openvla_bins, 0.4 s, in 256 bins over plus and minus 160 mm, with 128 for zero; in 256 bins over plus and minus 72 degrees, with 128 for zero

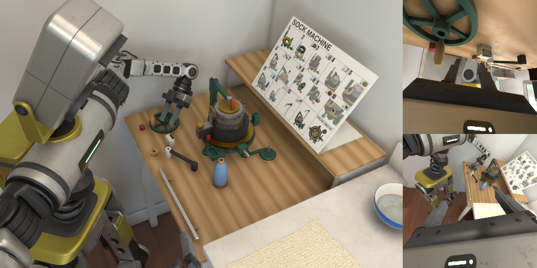R -72 214 632, -13 -25 96, 78 -62 -6, 110. L -134 -55 1480, -41 91 4, 74 35 -58, 42. Base. Camera 1061, 0 -72 -69

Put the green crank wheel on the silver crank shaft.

128 128 128 128 128 128 255 125 97 167 139 142 150 98 128 128 128
